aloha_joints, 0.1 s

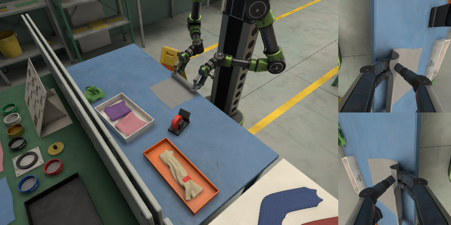R joints -53 -36 130 -75 -56 -101, 368 -104 53, 64 -2 -77, -77 1 -64, 0, tips 0 -6 147, 12 4 147, -12 8 148. L joints -52 -36 130 -74 -55 -102, 370 106 52, 64 2 -77, 77 1 64, 0, tips 0 6 146, 12 -6 147, -12 -7 147. Torso joints 578. Base. Camera 1140 888 944, -40 -57 -72, -80 60 -3
[-0.905, -0.634, 2.267, -1.299, -0.953, -1.788, 0.00, 0.000, 0.006, 0.146, 0.012, -0.006, 0.147, -0.012, -0.007, 0.147, -0.930, -0.636, 2.266, -1.318, -0.976, -1.769, 0.00, 0.000, -0.006, 0.147, 0.012, 0.004, 0.147, -0.012, 0.008, 0.148, 0.578, 0.000, 0.000, 0.000]

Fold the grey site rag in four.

[-0.727, -0.546, 2.343, -0.948, -0.917, -2.158, 0.00, 0.000, -0.012, 0.136, 0.012, 0.008, 0.140, -0.012, 0.009, 0.140, -0.736, -0.550, 2.346, -0.959, -0.923, -2.145, 0.00, 0.000, 0.014, 0.136, 0.012, -0.011, 0.140, -0.012, -0.008, 0.140, 0.578, 0.000, 0.000, 0.000]
